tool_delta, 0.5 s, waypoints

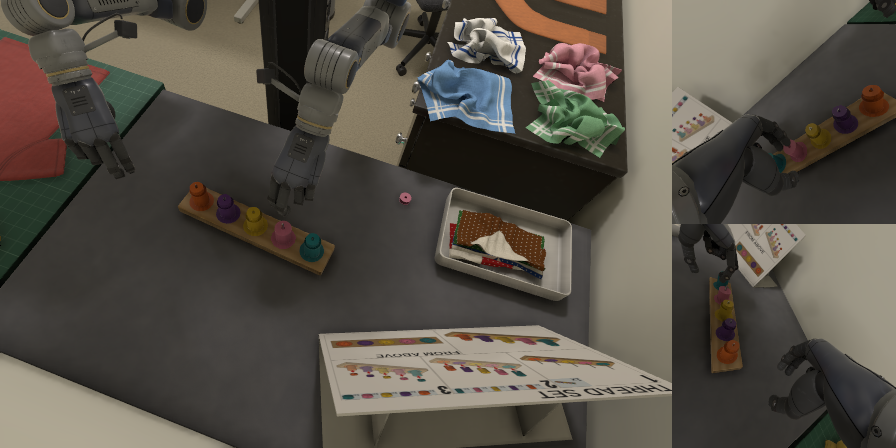R -323 592 448, 2 100 -3, 43 -4 -90, 39, tips 15 19 125, 24 74 126, 6 73 126, -10 40 66, -22 39 59. L -30 631 413, -2 100 -4, 39 4 92, 39, tips 15 -20 125, 24 -74 126, 6 -74 126, -10 -41 66, -22 -39 59. Base. Camera 740, 8 87 49, 100 -9 0

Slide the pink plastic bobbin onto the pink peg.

R500500500t500500500i500500500m500500500r500500500l500500500 L342627522499498447500t500500500i500500500m500500500r500500499l500500500 B500500500
